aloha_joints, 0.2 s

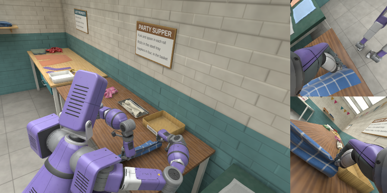R joints 101 47 -71 73 133 -47 -76, 638 -136 90, 27 41 -87, 24 85 47, 0, tips 16 40 125, 22 52 126, 4 49 126, -13 47 122. L joints 119 10 -84 109 93 -87 -5, 353 -62 100, 6 47 -88, 23 85 47, 0, tips 14 -38 124, 22 -48 125, 5 -48 126, -13 -47 122. Torso joints 343. Base. Camera -230 -598 937, 72 51 -46, 60 -79 7
[2.077, 0.182, -1.472, 1.903, 1.615, -1.522, -0.079, 0.00, 0.014, -0.038, 0.124, 0.022, -0.048, 0.125, 0.005, -0.048, 0.126, -0.013, -0.047, 0.122, 1.759, 0.818, -1.245, 1.279, 2.315, -0.821, -1.328, 0.00, 0.016, 0.040, 0.125, 0.022, 0.052, 0.126, 0.004, 0.049, 0.126, -0.013, 0.047, 0.122, 0.343, 0.000, 0.000, 0.000]

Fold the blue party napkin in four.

[2.031, 0.057, -1.546, 1.822, 1.519, -1.487, -0.048, 0.00, 0.018, -0.061, 0.115, 0.019, -0.035, 0.120, 0.005, -0.040, 0.121, -0.013, -0.047, 0.122, 1.655, 0.823, -1.167, 1.174, 2.396, -0.923, -1.480, 0.00, 0.018, 0.063, 0.115, 0.020, 0.039, 0.120, 0.005, 0.042, 0.122, -0.013, 0.047, 0.122, 0.343, 0.000, 0.000, 0.000]
